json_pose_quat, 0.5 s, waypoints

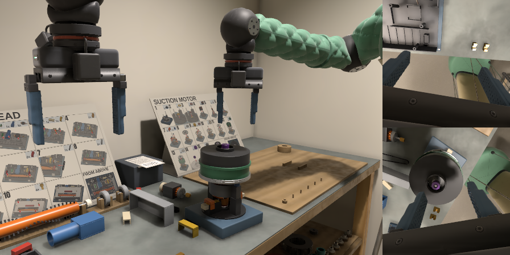R 518 11 1081, 0 0 -100, -70 -72 0, 65. L 457 408 1106, 0 0 -100, 0 -100 0, 110. Base. Camera -29 580 1204, 77 -61 -18, -62 -79 1
{"right": {"position": [0.518, 0.011, 1.081], "rotation": [0.000, -0.926, 0.377, -0.001], "gripper": 0.065}, "left": {"position": [0.457, 0.408, 1.106], "rotation": [0.000, 1.000, 0.000, -0.001], "gripper": 0.110}, "base": [0.000, 0.000, 0.000]}

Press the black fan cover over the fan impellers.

{"right": {"position": [0.487, -0.060, 1.123], "rotation": [0.000, -0.926, 0.378, 0.002], "gripper": 0.068}, "left": {"position": [0.456, 0.407, 1.107], "rotation": [0.000, 1.000, 0.000, 0.000]}}
